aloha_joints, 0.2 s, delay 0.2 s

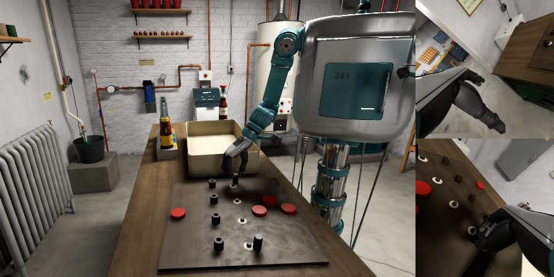R joints -14 12 2 120 -17 -81 52, 336 -357 47, 0 0 -100, 66 -76 0, 17, tips 15 29 124, 24 61 126, 6 60 125. L joints 64 38 -68 125 38 -97 73, 436 129 260, 0 0 -100, -100 0 0, 96, tips 15 12 123, 21 -106 124, 4 -106 125. Torso joints 473. Base. Camera 1066 -166 453, -87 -35 -34, -37 93 -1
[1.125, 0.667, -1.179, 2.189, 0.665, -1.697, 1.279, 1.00, 0.015, 0.012, 0.123, 0.021, -0.106, 0.124, 0.004, -0.106, 0.125, -0.240, 0.208, 0.034, 2.094, -0.291, -1.418, 0.908, 0.17, 0.015, 0.029, 0.124, 0.024, 0.061, 0.126, 0.006, 0.060, 0.125, 0.473, 0.000, 0.000, 0.000]

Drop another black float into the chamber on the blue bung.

[1.125, 0.668, -1.178, 2.189, 0.665, -1.697, 1.279, 1.00, 0.015, 0.012, 0.123, 0.021, -0.106, 0.124, 0.004, -0.106, 0.125, -0.241, 0.208, 0.034, 2.094, -0.291, -1.418, 0.908, 0.00, 0.016, 0.034, 0.123, 0.024, 0.055, 0.125, 0.006, 0.056, 0.124, 0.473, 0.000, 0.000, 0.000]
